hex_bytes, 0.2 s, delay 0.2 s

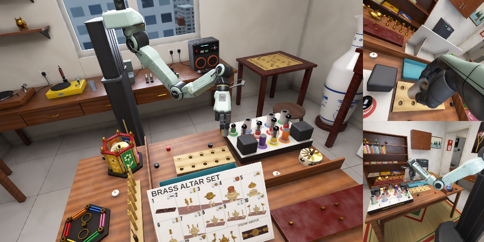R 162 598 818, 0 100 -1, -24 -1 -97, 34, tips 19 29 148, 31 82 150, 7 82 149, -13 52 68. Base. Camera 818, -6 56 82, 99 10 0

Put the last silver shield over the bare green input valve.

8CA5E88307EC80079DD68800800800800800800800800800800800800800800800
